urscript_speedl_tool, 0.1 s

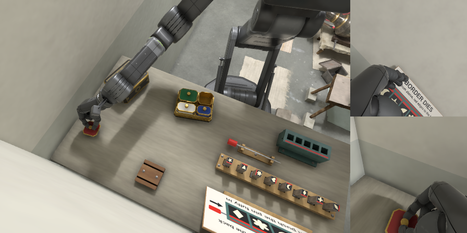R -291 744 286, -14 89 -43, -95 0 31, 1, tips 15 35 124, 16 58 125, 6 44 69, -10 40 60, -21 40 55. L 622 475 143, -99 -1 -13, -13 4 99, 96, tips 15 12 123, 21 -106 124, 4 -106 125, -13 -107 122, -28 -104 102. Base. Camera 1580, 2 91 40, 100 -3 0

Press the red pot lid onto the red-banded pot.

speedl(in_tool([0.028, 0.003, -0.050, 0.00, 0.00, 0.00]), a=5) # right
rq_move(254) # right
set_thumb([0.001, -0.010, 0.010]) # right
set_index([0.000, 0.020, 0.010]) # right
set_middle([0.000, 0.000, 0.000]) # right
set_ring([0.000, 0.000, 0.000]) # right
set_little([0.001, 0.005, -0.015]) # right
speedl(in_tool([0.000, 0.000, 0.000, 0.00, 0.00, 0.00]), a=5) # left
rq_move(0) # left
set_thumb([0.000, 0.000, 0.000]) # left
set_index([0.000, 0.000, 0.000]) # left
set_middle([0.000, 0.000, 0.000]) # left
set_ring([0.000, 0.000, 0.000]) # left
set_little([0.000, 0.000, 0.000]) # left
set_base([0.000, 0.000, 0.00])
